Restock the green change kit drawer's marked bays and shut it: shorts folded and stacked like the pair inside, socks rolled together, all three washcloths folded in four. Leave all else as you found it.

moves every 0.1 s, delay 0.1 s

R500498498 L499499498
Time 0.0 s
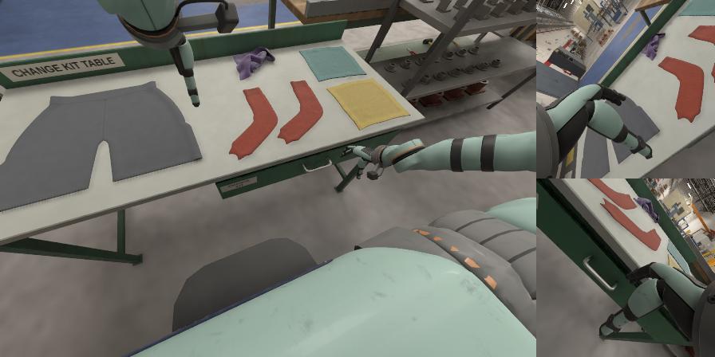C562 R581633333500600500465500594080t513490603i518589604m503590605e625536275 L467554327500600500535500406081t513510603i518411604m503410605e414494263 E478555

E509498
E533494
L500498499 E566488
E599481
E622477
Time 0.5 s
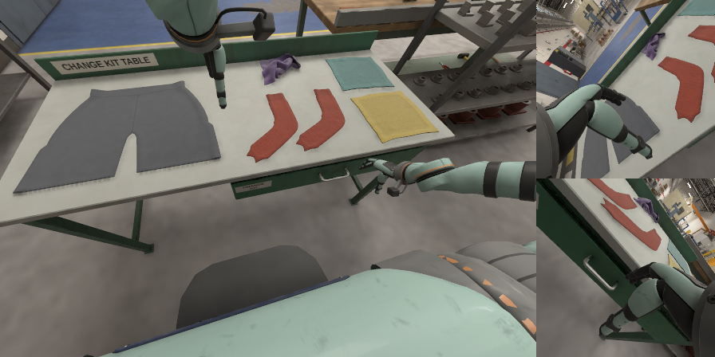C560 R597633317500600500481500598080t513490603i518589604m503590605e631536252 L484555330500600500518500402081t513510603i518411604m503410605e421495277 E488553

E630475
E623477
E602481
E569487
hold
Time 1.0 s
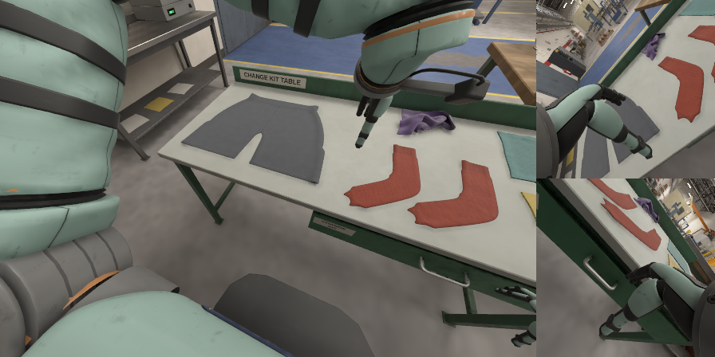C553 R630636239500600500544500590080t513490603i518589604m503590605e617539167 L547557317500600500456500410081t513510603i518411604m503411605e464497312 E525546

hold
hold
hold
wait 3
E492499
E473497
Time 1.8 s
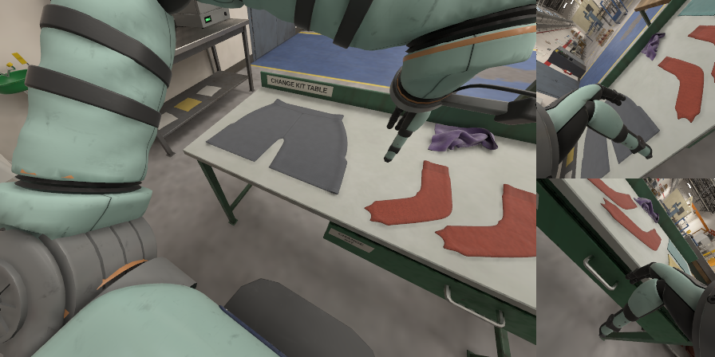C551 R630636228500600500551500586080t513490603i518589604m503590605e612539157 L554558313500600500449500414081t513510603i518411604m503411605e472497315 E530545

E444494
E413490
E385487
E363484
E349482
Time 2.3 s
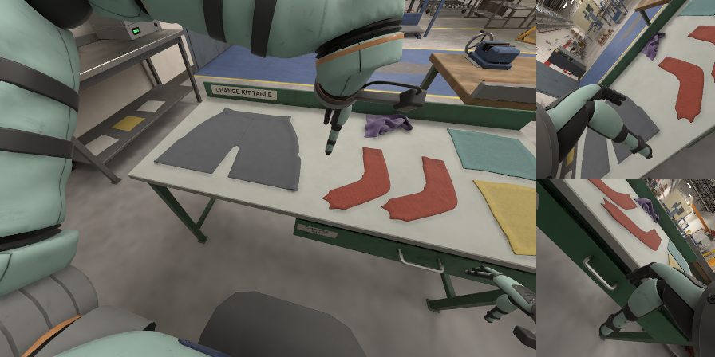C550 R623637270500600500520500598080t513490603i518589604m503590605e629540197 L523558326500600500479500402081t513510603i518411604m503411605e445498301 E511543

E344481
E349482
E362484
E383486
E411490
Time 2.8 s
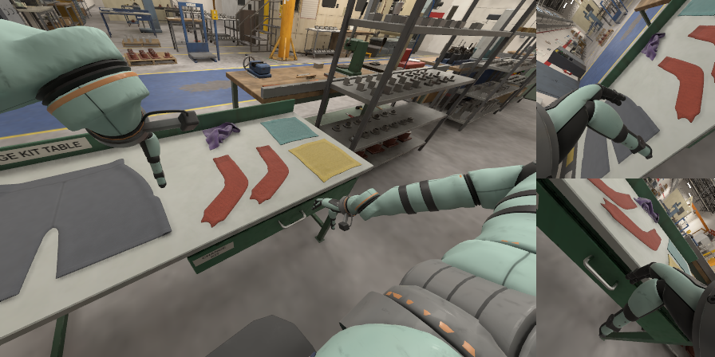C543 R553639347500600500442500582080t513490603i518589604m503590605e610542301 L444561312500600500557500418081t513510603i518411604m503411605e408501237 E464537

R500497499 E444493
hold
hold
hold
hold
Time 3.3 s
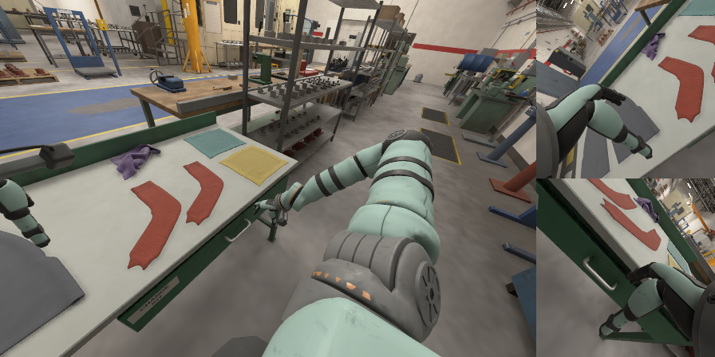C539 R512641357500600500420500559080t513490603i518589604m503590605e581544332 L420563290500600500580500440081t513510603i518411604m503411605e410502208 E445535

hold
hold
R501493499i500499500m500499500
R501486498t500502501i500498501m500497500e500490497
R500477497t500506502i500496501e507490492
R499468498t500501501i500498501m500499500e515492487
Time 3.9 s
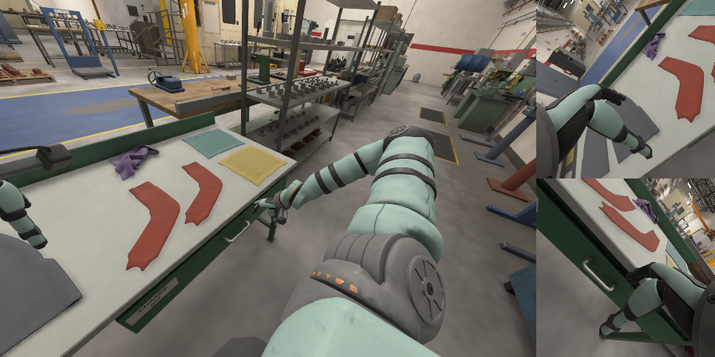C539 R512637357500600500419500559080t513490604i518588605m503588605e581541332 L420563290500600500580500441081t513510603i518411604m503410605e410502208 E445535

R498460498t500504501i500496501m500496500e523498482
R497454498t500510502i500492501m500495500e525505480
R494452498t500501500i500500499m500499500e521508483
R491453499t500503500i500498499m500496500e514512489
R486454501t500500499i500498499m500495500e504513498
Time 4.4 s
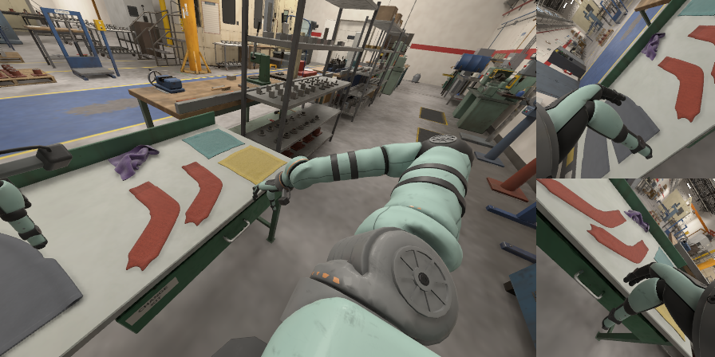C539 R509615357500600500419500559073t513497605i518582606m503584605e592541322 L420563290500600500580500441081t513510603i518411604m503411605e410502208 E445535

R481455503i500495500m500495500e497513506
R479460504i500496500m500495500e490510512
R480465504t500501499i500497500m500496500e485501514 L500499498
R485474503t500503500
R491483501t500504500
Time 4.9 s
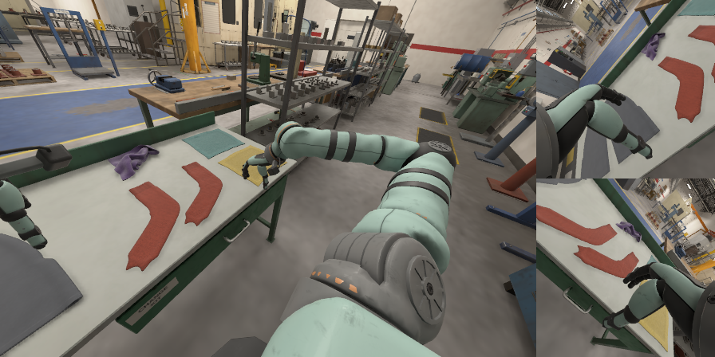C539 R499594360500600500419500559064t513499605i518576605m504577605e590546325 L420563290500600500580500441081t513510603i518411604m503411605e410502208 E445535

R496491499t500509501i500493501m500497500
R499496499t500500499i500499500m500499500
Rt500500499i500501500m500501500
Rm500501500
hold
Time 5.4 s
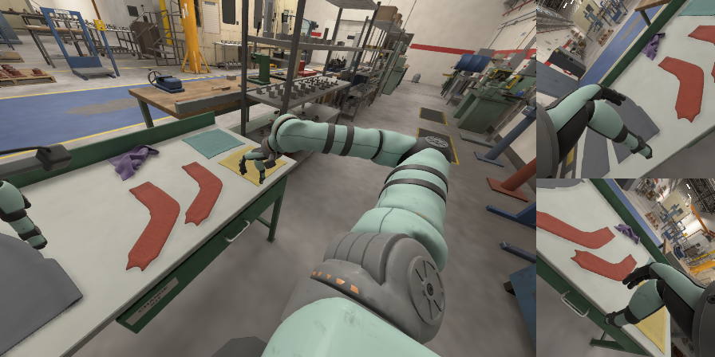C539 R498591360500600500419500559059t513503604i518574605m504575605e588545327 L420563290500600500580500441081t513510603i518411604m503411605e410502208 E445535

hold
R500498498
R501497497t500500501
hold
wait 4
R499498498
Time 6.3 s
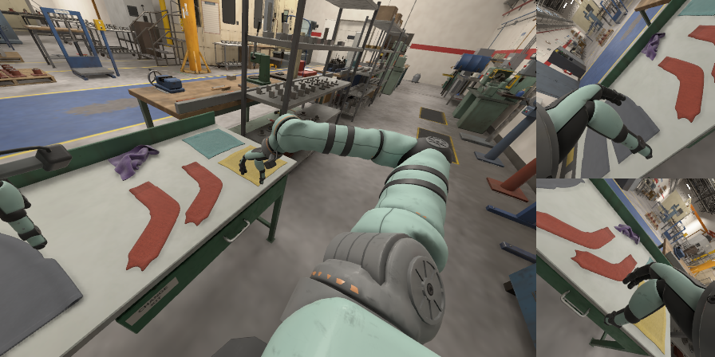C539 R498590360500600500419500559060t513503605i518575605m504575605e588545326 L420563290500600500580500441081t513510603i518411604m503411605e410502208 E445535

R498499498500500501500
R496501498499501501500e496505504
R493503498498501502500e494509506
R491504498498500502500e495508506
R489504498498500502500e491508508
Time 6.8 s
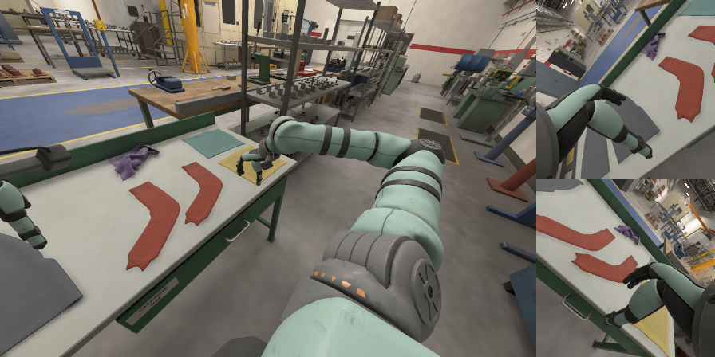C539 R495592359498600498420500560060t513503605i518575605m504575605e587547328 L420563290500600500580500441081t513510603i518411604m503411605e410502208 E445535

R486505497498500503500e489508509
R483505496498500503500e489510510
R481505496497499503500e487510511
R479505496497499503500e484508512
R478504495498499502500e481508513
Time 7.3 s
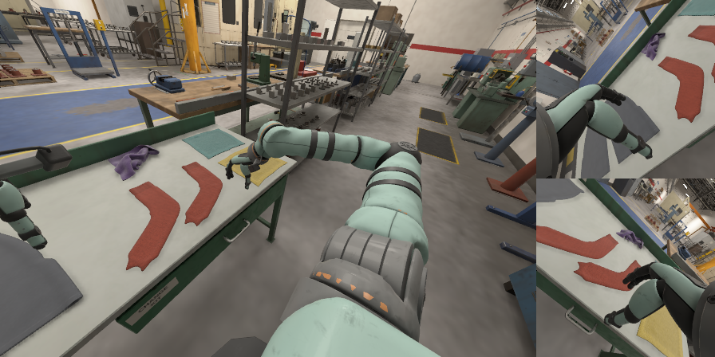C539 R486596359493600493419499559060t513503605i518575605m504575605e581551333 L420563290500600500580500441081t513510603i518411604m503411605e410502208 E445535

R477503494499499502500e480506513
R476502494499498502500e479504513
R475500494e478501513
R476499495500499501500e478498512
R477497496501499501500e478496511
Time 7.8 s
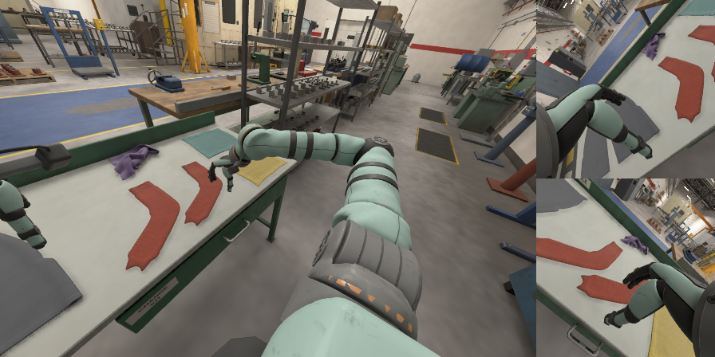C539 R472598356491599491418498558060t513503605i518575605m504575605e571553340 L420562289500600500580500441081t513510603i518411604m503411605e410502207 E445535

R478494496502499500500e478493510
R480493497502499500500e478491509
R482492499503499500500e480491508
R485491500503500500500e482488505 Le500500501
R487491501504501500500e484485503
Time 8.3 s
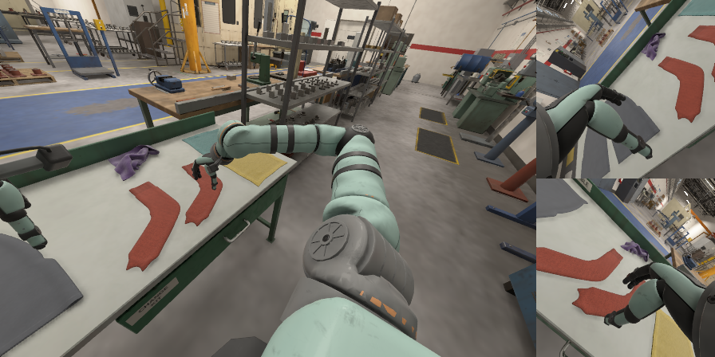C539 R461596356492599494417496556060t513503605i518575605m504575605e559549345 L420563290500600500580500441081t513510603i518411604m503411605e410502208 E445535

R489490502504501499500e486487503
R491489502504501499500e488487502 Le501498502
R494489503504501500500e490487500 Le499504502
R496490503503502500500e493491500
R496490503503502500500e494492500
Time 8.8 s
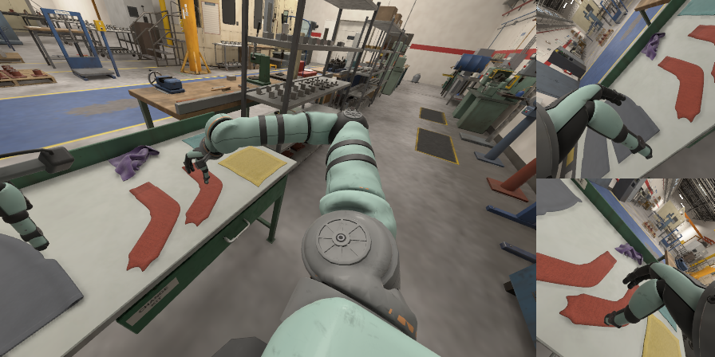C539 R456591359493600501419493558060t513503605i518575605m504575605e552541346 L420563290500600500580500441081t513510603i518411604m503411605e410502208 E445535

R497492503503501500500e495492500
R499493502502501500500e496491499
R500495500
R500497499501500500500
R500497499
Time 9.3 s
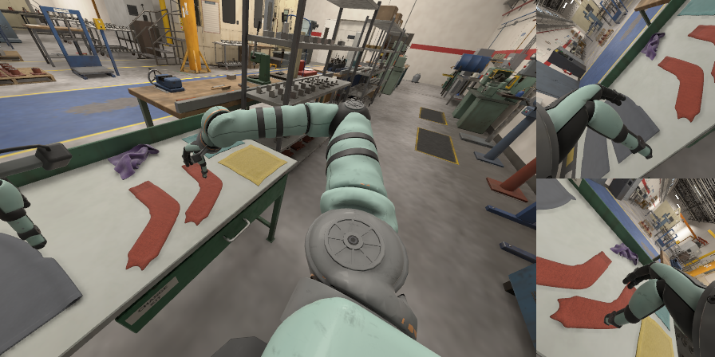C539 R455588361493600505420492559060t513503605i518575605m504575605e551536346 L420562290500600500580500441081t513510603i518411604m503411605e410502208 E445535

hold
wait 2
L502500498501499498500
L506502497501498494500e497502499
L510505496502497489500e496502497
L514506496503496483500e493505495
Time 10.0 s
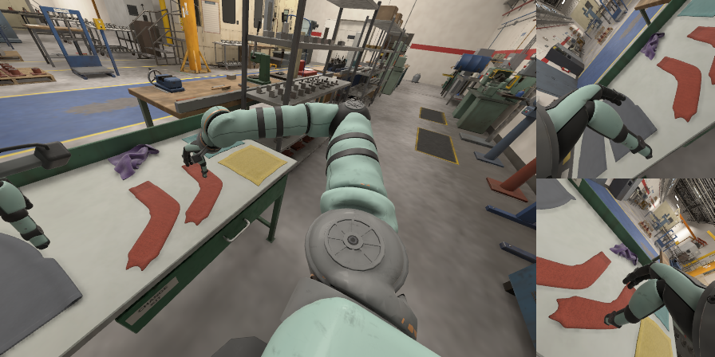C539 R455588361493600505420491559060t513503605i518575605m504575605e551536346 L421563289504600500581497442081t513510603i518411604m503411605e410502207 E445535

L519507495504494478500e491507493
L524505495505491473500e490508492
L528502495505488468500e489510491
L531497496505485464500e488511489
L532491497504481459500e486513486
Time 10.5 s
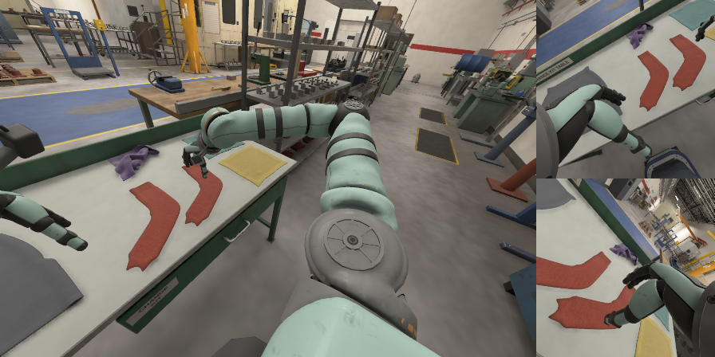C539 R455588361493600505420491559060t513503605i518575605m504575605e551536346 L434567288547588511580463453081t513510603i518411604m503410605e405506203 E445535

L531483499504478454500e486515486
L526475501503475451500e485517483
L517467503500471447500e486517482
L507462505498468444500e487516479
L494459506496465442500e487518477
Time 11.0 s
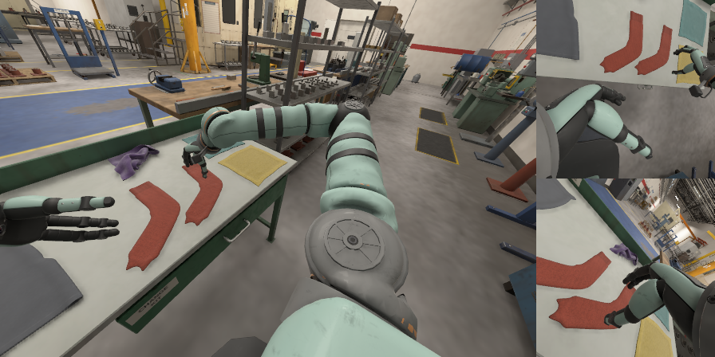C539 R455588361493600505420491559060t513503605i518575605m504575605e551536346 L450554290585523547536409479081t513510603i518411604m503410605e398513194 E445535

L479460506493464440500e488520478
L465466505490463438500e489520476
L453476502488463437500e491519475
L445488496487463437500
L440502490485462437500
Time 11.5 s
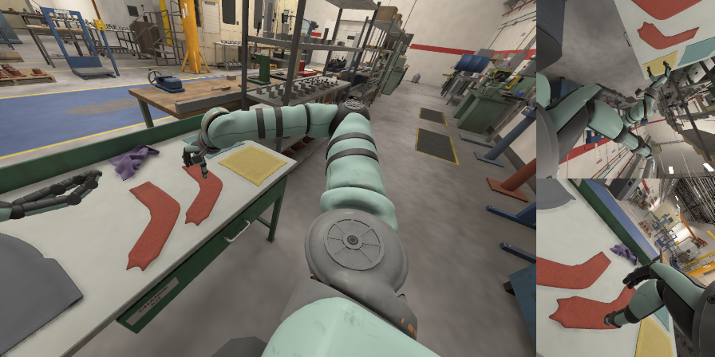C539 R455588361493600505420491559060t513503605i518575605m504575605e551536346 L434534295520468592438423487081t513510603i518411604m503410605e392521181 E445535

L441515484484463439500
L446526477484465441500e498516476
L455535471483466444500e499515476
L465541466482467447500e501511477
L475544462483469451500e503509481
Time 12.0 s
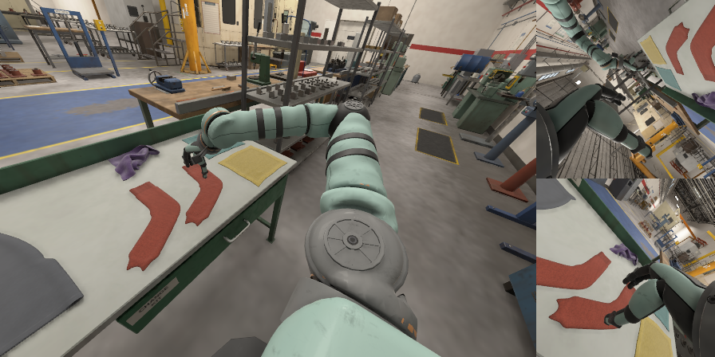C539 R455588361493600505420491559060t513503605i518575605m504575605e551536346 L401547286444526579419506441081t513510603i518411604m503410605e391530167 E445535

L486543460483471456500e504505480
L495539459483473460500e504506483
L502535461484475464500e504505486
L507530464485479468500e504504489
L510524467486482473500e504502489
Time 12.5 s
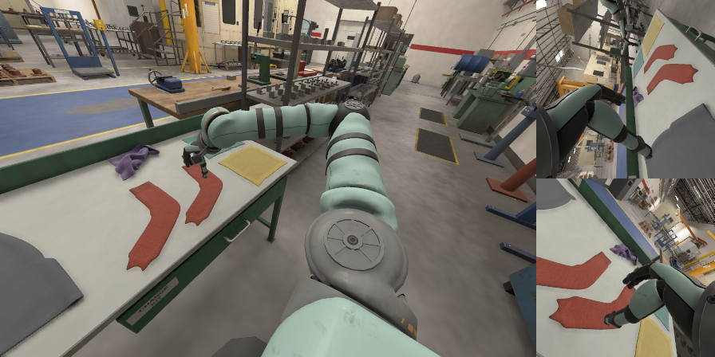C539 R455588361493600505420491559060t513503605i518575605m504575605e551536346 L394572263463588530480524405081t513510603i518411604m503410605e393533155 E445535

L511518471487485478500e503502492
L511513477489488483500e501504494
L509509482492491487500
L507505488495494491500
L504501494497497496500
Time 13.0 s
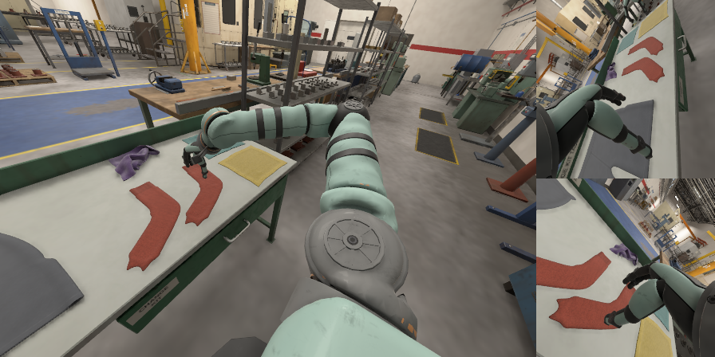C539 R455588361493600505420491559060t513503605i518575605m504575605e551536346 L399583248496600503512503401081t513510603i518411604m503410605e395535150 E445535

hold
L501499499
hold
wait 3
L501498499
L501497499
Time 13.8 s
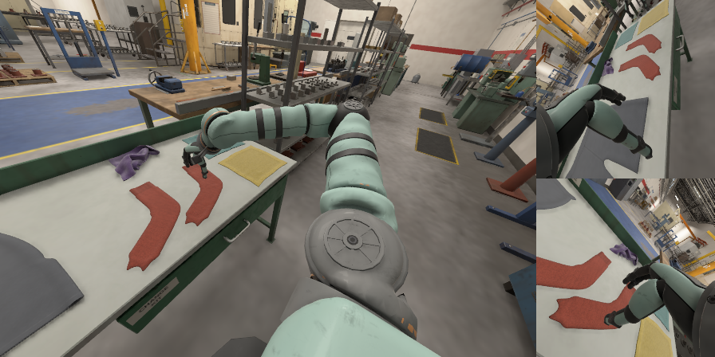C539 R455589361493600505420491559060t513503605i518575605m504575605e551536346 L400584246500600500515500401081t513510603i518411604m503410605e395535150 E445535

hold
hold
hold
B502496500
B507488500
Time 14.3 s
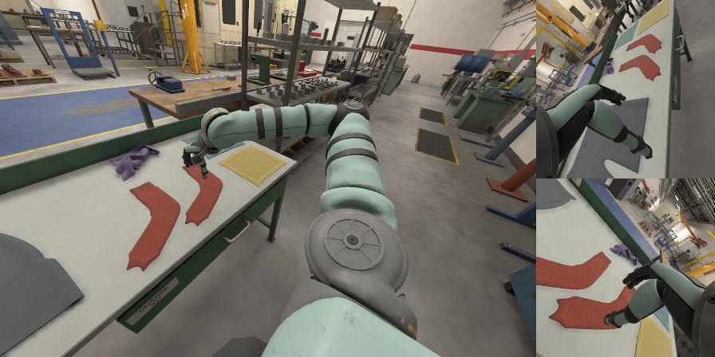C539 R455588361493600505420491559060t513503605i518575605m504575605e551536346 L400583246500600500515500401081t513510603i518411604m503410605e395535150 E445535

B513478500
B519468500
B524460500
B528453500
B531449500
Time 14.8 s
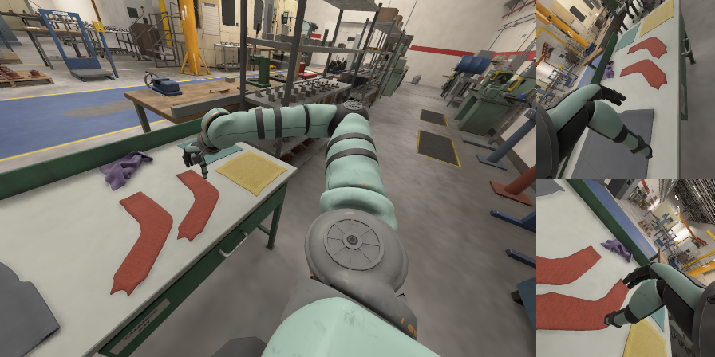C539 R455589362493600505420491559060t513503605i518575605m504575605e550536344 L400584247500600500515500401081t513510603i518411604m503410605e395535148 E445535

B532447500
B532447500
B530449500
B528453500
B524459500
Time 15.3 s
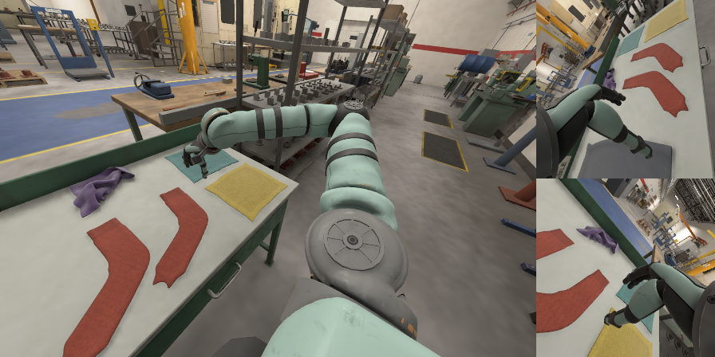C539 R455589361493600505420491559060t513503605i518575605m504575605e550536342 L401583246500600500515500401081t513510603i518411604m503410605e395535146 E445535

B519467500
B513477500
B508487500
hold
hold
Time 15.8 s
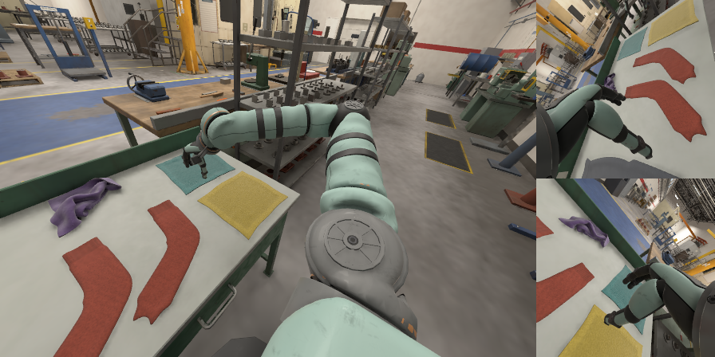C540 R455589360493600505420491559060t513503605i518575605m504575605e550536344 L400583245499600500515500401081t513510603i518411604m503410605e395534147 E445535

hold
hold
hold
hold
hold
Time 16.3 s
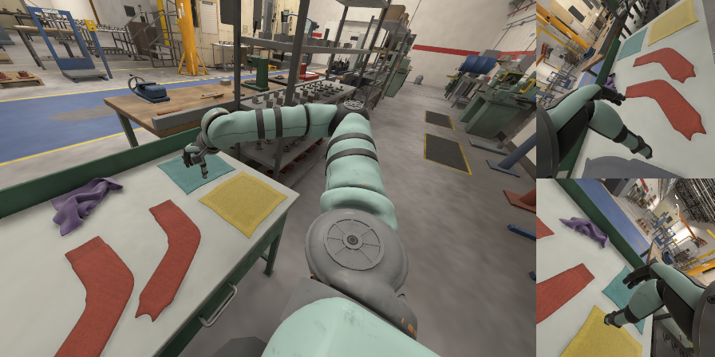C539 R455589361493600505420491559060t513503605i518575605m504575605e551536346 L400583246500600500515500401081t513510603i518411604m503410605e395535150 E445535

hold
hold
E506501
E527504
E558508
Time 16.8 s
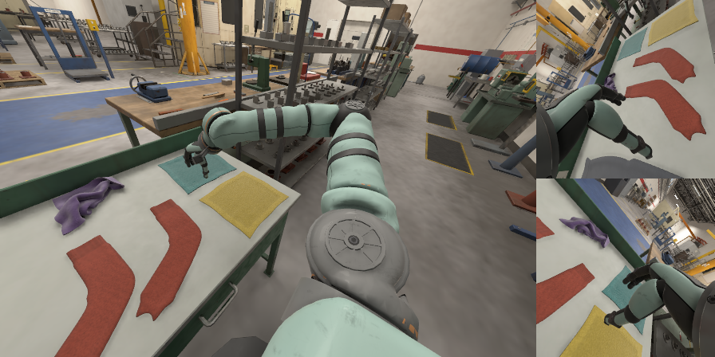C540 R457588362493600505421491560060t513503605i518575605m504575605e552536346 L401583247500600500513500401081t513510603i518411604m503410605e394535151 E446535

E591512
E617515
E632517
E632517
E617515
